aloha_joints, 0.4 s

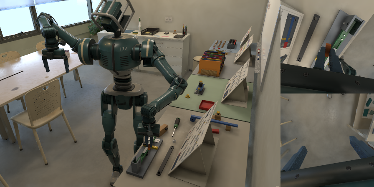R joints -20 138 36 107 -45 84 -142, 390 -253 483, 0 0 -100, 0 100 0, 110. L joints 58 40 -63 76 -115 89 31, 534 283 141, 0 0 -100, 1 -100 0, 12. Torso joints 493. Base. Camera 1439 435 925, -87 -18 -46, -19 98 -3
[1.006, 0.704, -1.092, 1.326, -2.004, 1.551, 0.532, 0.11, -0.342, 2.410, 0.636, 1.860, -0.788, 1.470, -2.476, 1.00, 0.493, 0.000, 0.000, 0.000]

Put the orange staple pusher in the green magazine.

[0.971, 0.592, -1.170, 1.239, -2.056, 1.459, 0.347, 0.06, -0.342, 2.409, 0.636, 1.861, -0.788, 1.470, -2.476, 1.00, 0.493, 0.000, 0.000, 0.000]
